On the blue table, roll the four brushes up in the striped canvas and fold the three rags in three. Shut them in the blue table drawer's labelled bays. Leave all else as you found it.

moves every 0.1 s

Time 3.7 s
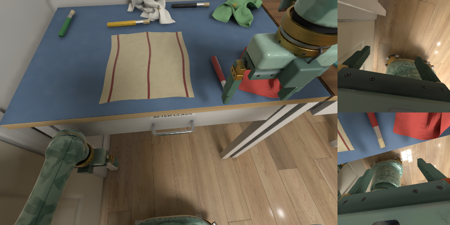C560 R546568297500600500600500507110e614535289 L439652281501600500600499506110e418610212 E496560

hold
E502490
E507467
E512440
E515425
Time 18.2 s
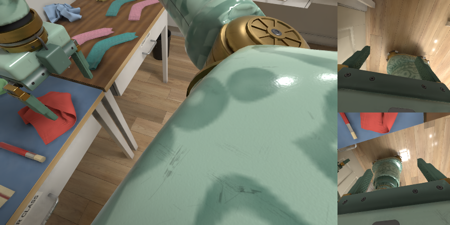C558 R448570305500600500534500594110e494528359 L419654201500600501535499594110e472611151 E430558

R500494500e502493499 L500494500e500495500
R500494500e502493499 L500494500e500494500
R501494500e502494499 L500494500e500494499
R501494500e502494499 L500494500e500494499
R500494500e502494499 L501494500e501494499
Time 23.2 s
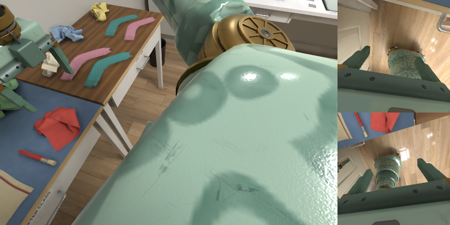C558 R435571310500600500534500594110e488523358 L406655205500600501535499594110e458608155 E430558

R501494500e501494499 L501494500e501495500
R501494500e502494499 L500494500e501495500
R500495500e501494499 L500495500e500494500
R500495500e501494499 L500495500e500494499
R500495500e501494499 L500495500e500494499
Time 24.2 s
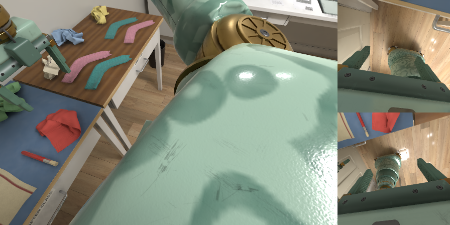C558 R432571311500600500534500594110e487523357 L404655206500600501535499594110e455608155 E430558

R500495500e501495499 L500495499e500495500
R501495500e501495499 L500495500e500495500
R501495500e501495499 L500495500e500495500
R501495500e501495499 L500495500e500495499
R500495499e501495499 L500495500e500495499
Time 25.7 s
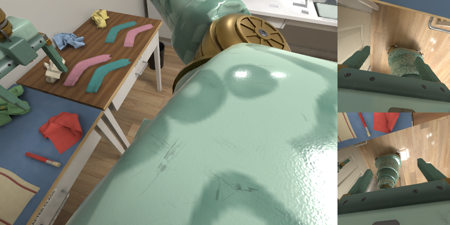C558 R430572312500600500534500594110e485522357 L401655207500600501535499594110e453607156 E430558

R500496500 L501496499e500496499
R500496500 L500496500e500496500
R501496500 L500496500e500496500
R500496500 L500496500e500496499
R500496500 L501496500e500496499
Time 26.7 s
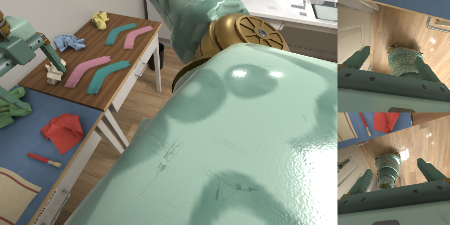C558 R429572312500600500534500594110e485522357 L400656207500600501535499594110e451607155 E430558

R501497500 L501497500e500497499
R500496500 L501497500e500497500
R500497500 L500496500e500497500
R500497500 L500497500e500497500
R500497500 L500497500e500497499
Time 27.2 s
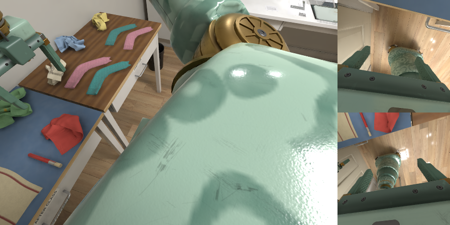C558 R429572312500600500534500594110e485522357 L400655208500600501535499594110e451607156 E430558

R501497500 L501497500e500497499
R501497500 L501497500e500497499
L500498500
R500498499 L500498500
R500498499e500496499 L500497500
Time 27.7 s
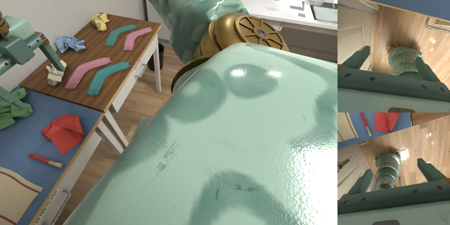C558 R428571312500600500534500594110e484521357 L400655208500600501535499594110e450606155 E430558

R500497500e501493499
R501497500 L501498500
R501498500 L501498500
R500498500
R500498500 L500498500
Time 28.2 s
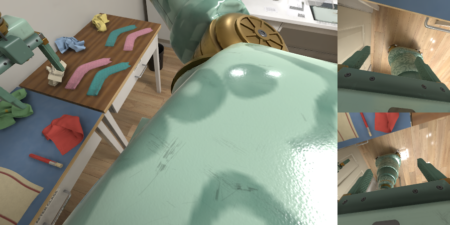C558 R428571312500600500534500594110e484520356 L399655208500600501535499594110e450606155 E430558

R501498500e501498500 L500498500e499496498
R501498500 L500498500e499495498
R501498500 L501498500
L501498500
R500498500
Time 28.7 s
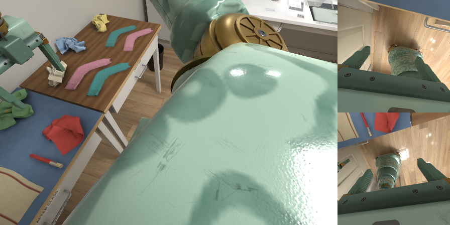C558 R428572313500600500534500594110e484521357 L399655208500600501535499593110e449606155 E430558

hold
L500499500
R501499499 L500498500
Le499496498
R500498500
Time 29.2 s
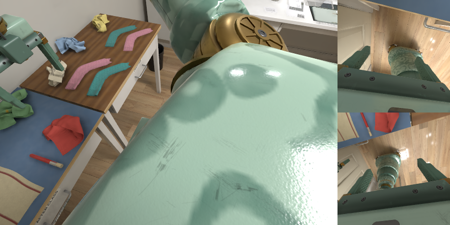C558 R428571312500600500534500594110e484520356 L399655208500600501535499594110e449606155 E430558

L500499499
hold
hold
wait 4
E505500
E523498
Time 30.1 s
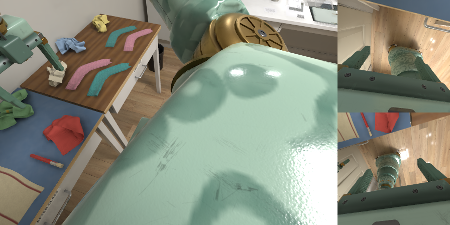C558 R428571313500600500534500594110e485520357 L399655208500600501536499593110e448606155 E430558

E551495
E584492
E614489
E638486
E653485
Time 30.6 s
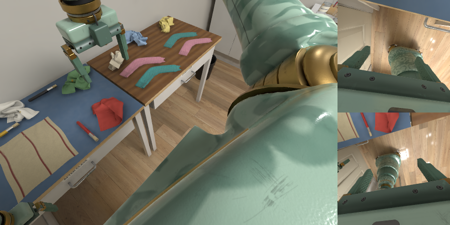C555 R470572336500600500572500570110e540521351 L398656254500600501573499569110e420606185 E456555

E657484
E652485
E637486
E613489
E582492
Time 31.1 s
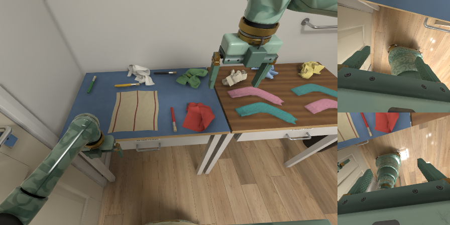C551 R552573328500600500600500500110e612522289 L443657320501600500600499498110e410608255 E500551

E548495
hold
hold
hold
hold
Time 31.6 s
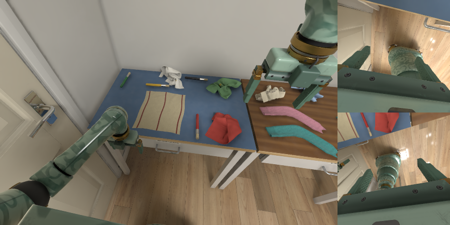C550 R567574318500600500599500483110e620523270 L459658328501600500598499481110e415608270 E510550

hold
hold
L501490501501500499460
L501479503503501499460
L502468505504503499460
L503460506505504499475
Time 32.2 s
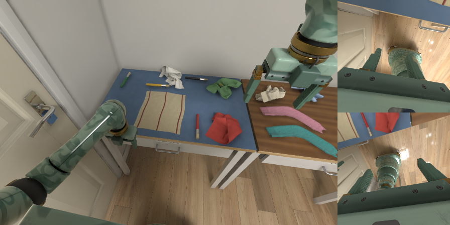C550 R567574318500600500599500483110e620523270 L459648330502600505598499479047e413607271 E510550

L503456507505504499500
L503456508505503499500
L503456508505503499500e492485518
L503455507506504498500e486478522
L503455507506504498500e481471525
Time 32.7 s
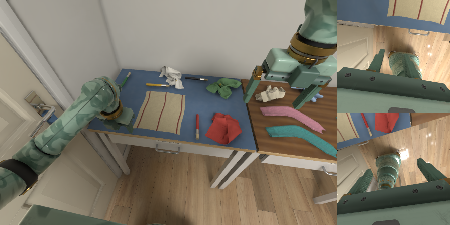C550 R567574318500600500599500483110e620523270 L461624334505599515596499472045e407599281 E510550

L503456507505504499500
L503455507505503499500e484465526
L503457506505503498500
L502464505504503498500
L502475503502502499500
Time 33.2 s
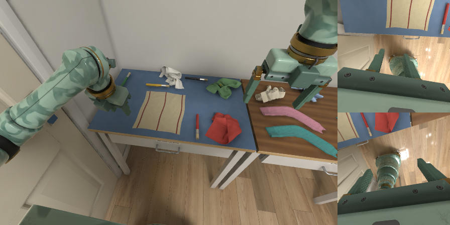C550 R567574318500600500599500483110e620523270 L462604337508597523594500467045e400582293 E510550

L501487502501501500500
hold
L500499500
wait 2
R499500499
R496501499500500502500
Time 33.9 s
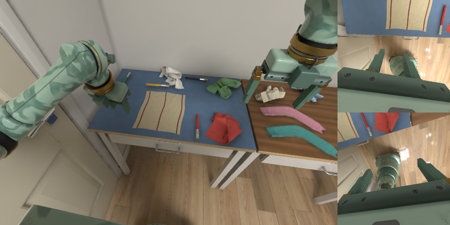C550 R567574318500600500599500483110e620523270 L462601337509597524594500466045e400580295 E510550

R492502499500499504500e501500499
R489504499500499507500e501501499
R485505498500498509500
R480505497500498511500
R476505497499498513500e503511501
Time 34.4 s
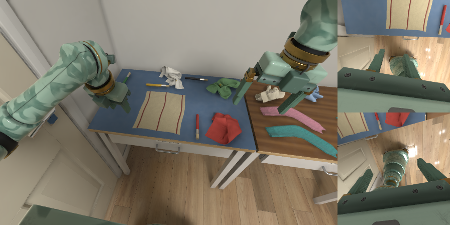C550 R558577317484599499598516486110e621526270 L462601338509597524594500466045e400580295 E510550

R472504497499499516500e502510500
R468502496499499519500e503511499
R465500495499500521500e504514498
R463497495498502524500e504518498
R461491496498504526500e505520497
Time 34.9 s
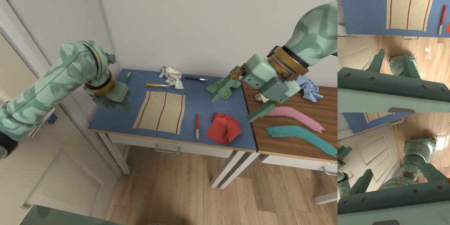C550 R540577315449586497585550484110e622533270 L462601338509597524594500466045e400580295 E510550

R460486497497506528500e505519496
R461480498495508530500e505519495
R464474502494511532500e505520494
R469469506492514533500e505523493
R476465512490517534500e505523491
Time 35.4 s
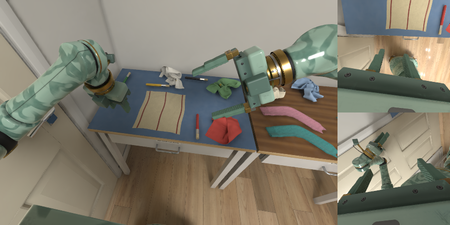C550 R521564317411546505541584464110e624543268 L462600337509597524594500466045e400580295 E510550

R485464518488520534500e505523490
R495464525486523534500e504525489
R506467531483525533500e504524488
R516472537480527533500e504521488
R524479540476528532500e503521489
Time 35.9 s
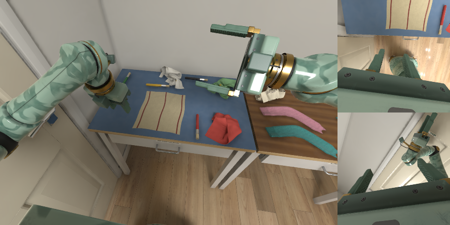C550 R523548333409496542468571437110e626554262 L462601338509597524594500466045e400580295 E510550

R530486541471528533500
R532490539466527535500
R531495536462524539500
R528500533459521543500
R524505528457519546500
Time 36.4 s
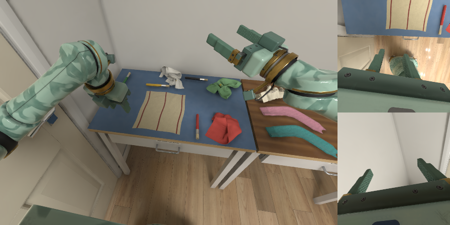C550 R539544352445488583419483444110e624563261 L462601337509597524594500466045e400580295 E510550

R520510522457517547500e487512512
R517517517459516546500e487509512
R515524513460517544500e487508512
R515532507459519541500e488507511
R516540501459520537500e489506510
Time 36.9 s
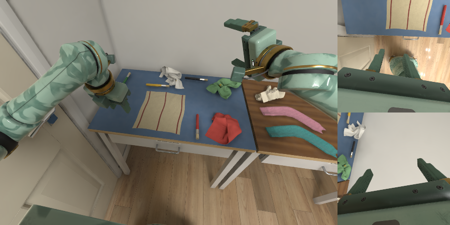C550 R549557359472524593462408512110e618569267 L462601338509597524594500466045e400580295 E510550

R516544494460522533500
R516546487461523529500
R515544481462522524500e493504505
R513540475464521519500e494504504
R511534472467520515500e494503504
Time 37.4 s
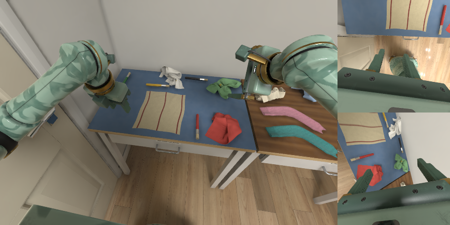C550 R556580350484571569522435573110e614571269 L462601337509597524594500466045e400580295 E510550

R509528471470518512500e495503504
R508523472473516509500e495503504
R508518473476515506500e495502503
R507513475478513504500e495502503
R506509477481511503500e496502503
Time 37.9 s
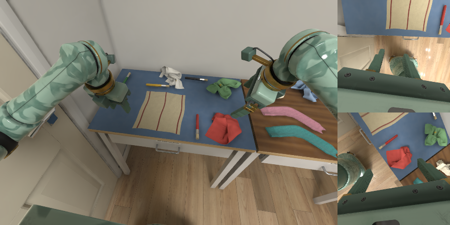C550 R560590337486591538549473583110e611573271 L462601338509597524594500466045e400580295 E510550

R505507480484509502500e497502502
R505505484487508502500e497502502
R504503486489507501500e497502502
R504502488491505500500e498501502
R503501491493504500500e498500501
